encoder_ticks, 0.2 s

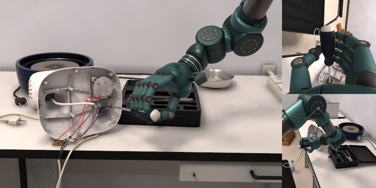R joints -15 51 100 -68 33 -59, 416 381 126, -52 67 -54, -10 58 81, 24, tips 0 -23 145, 35 19 146, 12 19 146, -12 18 146, -35 16 146. Camera -571 403 510, 94 -1 -33, 0 -100 2
1882,2631,3189,1278,2427,1371,24,0,-23,145,35,19,146,12,19,146,-12,18,146,-35,16,146

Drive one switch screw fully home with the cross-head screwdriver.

1905,2670,3187,1215,2394,1361,9,0,4,133,35,6,142,12,5,140,-12,7,142,-35,6,143
